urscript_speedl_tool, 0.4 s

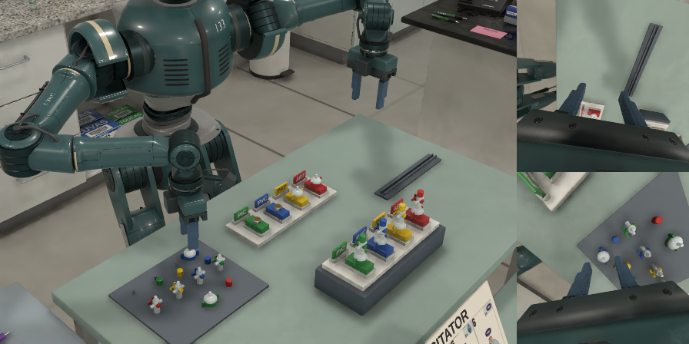R -129 885 1105, 0 100 0, 37 0 -93, 42. L 277 759 1488, 0 100 -1, 73 0 -68, 60. Base. Camera 946, 1 55 84, 100 -1 0

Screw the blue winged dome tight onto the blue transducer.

speedl(in_tool([0.000, -0.001, 0.004, 0.00, 0.00, 0.00]), a=5) # right
rq_move(158) # right
speedl(in_tool([0.000, 0.000, 0.000, 0.00, 0.00, 0.00]), a=5) # left
rq_move(115) # left
set_base([0.000, 0.000, 0.000])
